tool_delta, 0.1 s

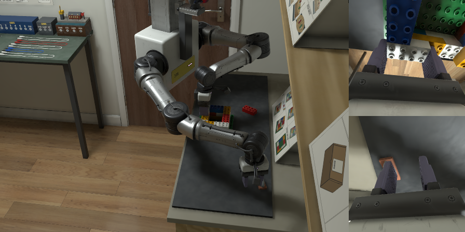R 252 1057 1062, 0 100 0, -99 0 -11, 42. L 106 1046 1526, 0 100 0, -18 0 -98, 62. Base. Camera 1119, -2 58 82, 100 3 0

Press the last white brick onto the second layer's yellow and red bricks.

R500501500 L500500503500500500510
